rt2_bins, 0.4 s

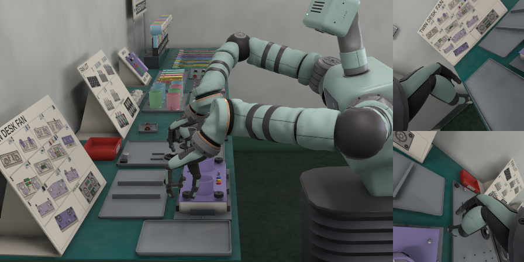R 562 -148 71, -1 1 -100, 85 -53 -2, 20, tips 12 17 105, 13 62 105, 6 37 62. L 527 328 132, 0 0 -100, -100 0 0, 18, tips 13 -17 105, 13 -61 105, 5 -36 62. Base. Camera 454 1460 618, 3 -96 -29, -100 -3 -1

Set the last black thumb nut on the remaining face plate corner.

0 209 100 114 127 129 92 193 128 128 128 128 128 128 128 128 128 128 128 128 128 128 128 197 128 128 128 128 128 128 128 128 128 128 128 128
